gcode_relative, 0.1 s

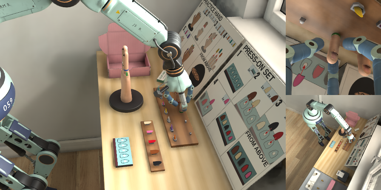R 678 49 52, 26 7 -96, -23 97 0, 33, tips 0 -24 147, 21 12 146, -21 12 147. Camera 586 -786 747, -5 78 -62, 100 8 2

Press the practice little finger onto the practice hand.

G91 G1 X0.0 Y0.0 Z0.0 A0.0 B0.0 C0.0 S27.4
M100 (thumb) 0.0 5.7 0.8
M100 (index) -4.1 -2.0 0.0
M100 (middle) 3.9 -2.0 -0.1
